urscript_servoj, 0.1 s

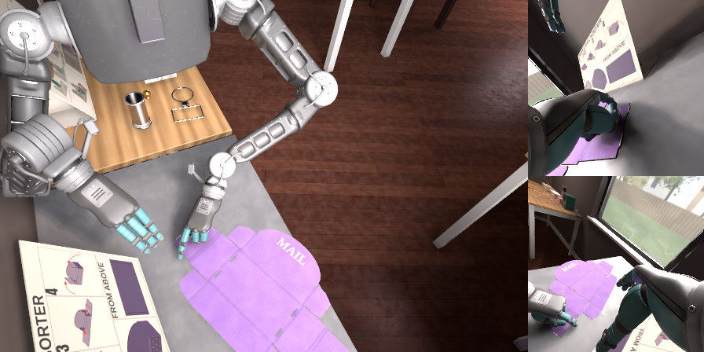R joints 30 24 -11 126 45 -100 12, 495 -163 995, 4 14 -99, 88 46 10, 96, tips 15 -12 123, 21 106 124, 4 106 125, -13 107 122. L joints 52 34 -93 109 -2 -40 68, 465 -56 744, 28 -25 -93, -69 62 -37, 0, tips 33 -79 93, 29 -111 121, 5 -40 64, -10 -38 59. Torso joints 276. Base. Camera 863 -109 1607, -49 31 -81, 44 90 7
servoj([0.5169, 0.4270, -0.1848, 2.1985, 0.7867, -1.7517, 0.2049]) # right
rq_move(0) # right
set_thumb([0.015, -0.012, 0.123]) # right
set_index([0.021, 0.106, 0.124]) # right
set_middle([0.004, 0.106, 0.125]) # right
set_ring([-0.013, 0.107, 0.122]) # right
servoj([0.9068, 0.5865, -1.6152, 1.9014, -0.0394, -0.6985, 1.1907]) # left
rq_move(255) # left
set_thumb([0.033, -0.079, 0.093]) # left
set_index([0.029, -0.111, 0.121]) # left
set_middle([0.005, -0.040, 0.064]) # left
set_ring([-0.010, -0.038, 0.059]) # left
set_torso([0.276])
set_base([0.000, 0.000, 0.0000])

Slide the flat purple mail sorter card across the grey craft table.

servoj([0.5161, 0.4265, -0.1858, 2.2007, 0.7861, -1.7528, 0.2070]) # right
servoj([0.8820, 0.6378, -1.6092, 1.9564, -0.0587, -0.7179, 1.1997]) # left
set_thumb([0.033, -0.077, 0.096]) # left
set_index([0.029, -0.110, 0.122]) # left
